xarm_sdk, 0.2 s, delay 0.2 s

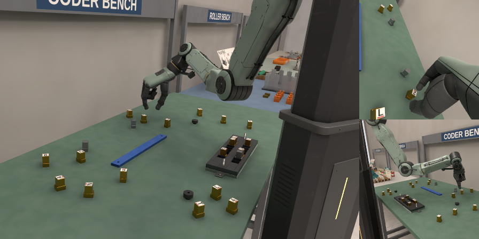R 639 61 940, 15 1 -99, 23 97 5, 15, tips 19 32 149, 21 80 150, 8 53 89, -13 49 80. Base. Camera -538 701 1323, 79 -53 -31, -53 -85 9
arm.set_servo_cartesian([638.6, 61.0, 939.8, 177.3, 8.5, 166.4])
arm.set_gripper_position(111)
arm.move_thumb(19.4, 32.1, 149.0)
arm.move_index(20.6, 80.0, 150.3)
arm.move_middle(8.3, 52.6, 89.2)
arm.move_ring(-13.4, 48.5, 79.6)
base.move(0.0, 0.0, 0.0)

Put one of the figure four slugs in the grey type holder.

arm.set_servo_cartesian([716.7, 100.0, 938.2, 176.7, 12.6, 177.0])
arm.set_gripper_position(110)
arm.move_thumb(19.5, 32.1, 149.1)
arm.move_index(20.5, 79.8, 150.3)
arm.move_middle(8.2, 52.5, 89.0)
arm.move_ring(-13.4, 48.3, 79.2)
base.move(-0.1, 0.0, 0.0)
